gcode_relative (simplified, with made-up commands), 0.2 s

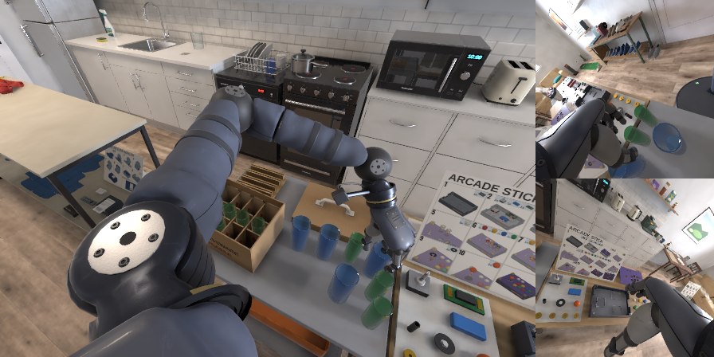R 451 -217 1270, 0 0 -100, 100 0 0, 96, tips 15 -12 123, 21 106 124, 4 106 125, -13 107 122, -28 104 102. L 463 138 988, -1 0 -100, 10 99 0, 29, tips 15 -17 125, 15 -77 126, 6 -44 74, -10 -41 66, -22 -39 59. Base. Head 54 42. Camera 99 68 1475, 43 60 -67, 81 -58 0

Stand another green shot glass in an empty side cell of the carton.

T2 G91 G1 X16.8 Y-25.6 Z-11.3 A0.0 B0.0 C0.0 S28.7
